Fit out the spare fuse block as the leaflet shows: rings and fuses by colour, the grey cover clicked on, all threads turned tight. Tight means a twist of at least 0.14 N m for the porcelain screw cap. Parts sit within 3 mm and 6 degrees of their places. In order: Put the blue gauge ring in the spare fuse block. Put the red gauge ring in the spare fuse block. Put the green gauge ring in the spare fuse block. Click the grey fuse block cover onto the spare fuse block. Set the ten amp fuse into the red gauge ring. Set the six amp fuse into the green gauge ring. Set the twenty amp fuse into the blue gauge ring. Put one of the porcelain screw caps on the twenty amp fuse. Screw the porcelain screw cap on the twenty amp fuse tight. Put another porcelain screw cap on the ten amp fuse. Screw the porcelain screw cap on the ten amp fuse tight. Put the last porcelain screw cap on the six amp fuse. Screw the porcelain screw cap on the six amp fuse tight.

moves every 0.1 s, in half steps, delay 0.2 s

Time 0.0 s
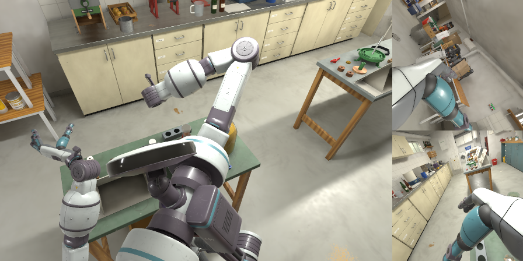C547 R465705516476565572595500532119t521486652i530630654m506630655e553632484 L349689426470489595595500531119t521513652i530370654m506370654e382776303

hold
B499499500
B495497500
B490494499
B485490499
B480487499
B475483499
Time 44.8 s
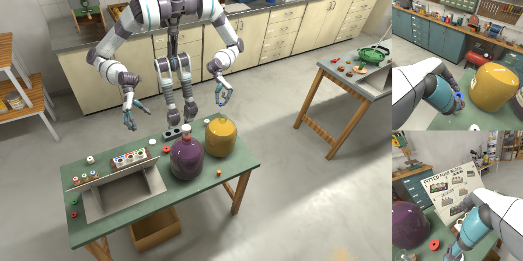C547 R424742495558576469453500412119t521486652i530630654m506630655e331721623 L541754549473570434407499538010t522463654i523420655m509446584e580736698

B502475500
B502473500
B502471500
B502470500
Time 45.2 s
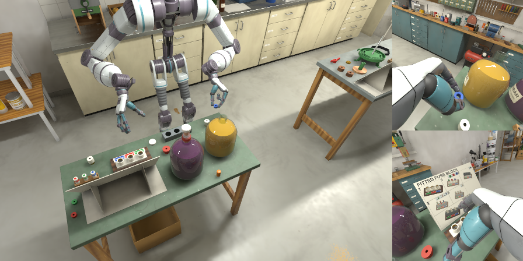C547 R415742490558576469453500412119t521486652i530630654m506630655e323721618 L533754544473570434407499538010t522463654i523420655m509446584e572736693

B502468500
B503466500
B503464501
B503463501
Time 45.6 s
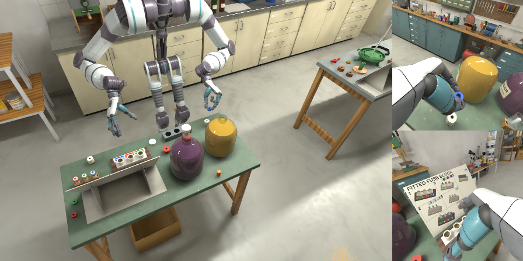C547 R404742484558576469453500412119t521486652i530630654m506630655e313721612 L522754538473570434407499538010t522463654i523420655m509446584e561736687

B503462500
B503461499
B503460500
B503459500
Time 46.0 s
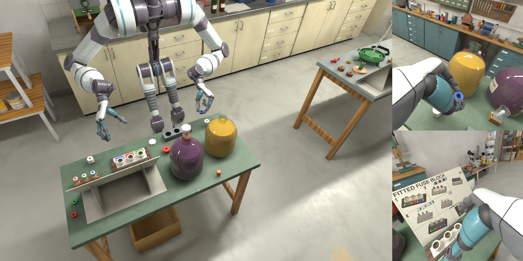C547 R389742475558576470453500411119t521486652i530630654m506630655e296721602 L507754529473570434407499538010t522463654i523420655m509446584e545736677

B503458500
B503458500
B503458500
B503457500
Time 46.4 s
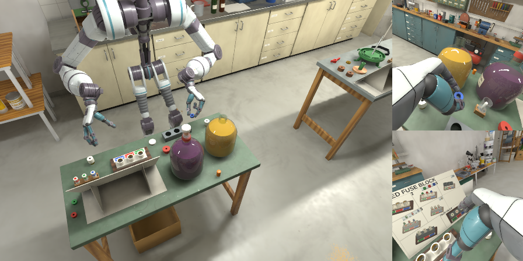C547 R375742466558576470453500411119t521486652i530630654m506630655e282721593 L492754520473570434407499538010t522463654i523420655m509446584e530736669

B503457500
B503457501
B503458500
B503458500
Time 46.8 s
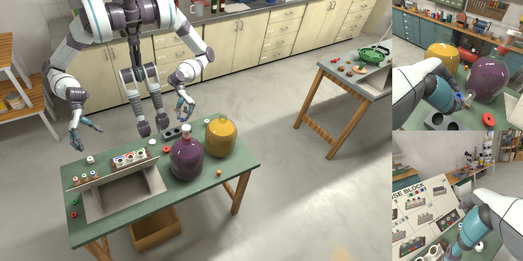C547 R361742458558576470454500411119t521486652i530630654m506630655e270721587 L479754512473570434407499538010t522463654i523420655m509446584e519736662

B503458500
B503458500
B503459500
B503460500
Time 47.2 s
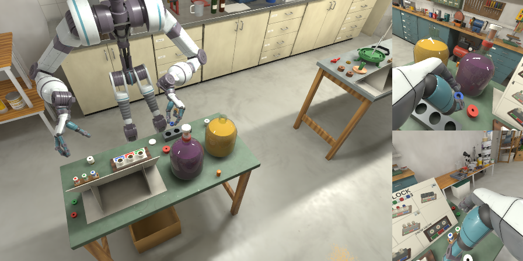C547 R347742449558576470454500411119t521486652i530630654m506630655e255721578 L464754503473570434407499538010t522463654i523420655m509446584e504736653

B503462500
B503463500
B503464500
B503465500
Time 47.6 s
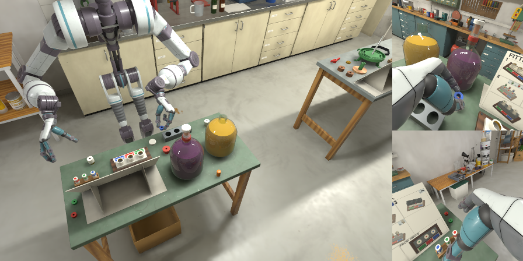C547 R332742441558576470454500411119t521486652i530630654m506630655e241721569 L450754495473570434407499538010t522463654i523420655m509446584e490736645

B503467500
B502468500
B502470500
B502472500
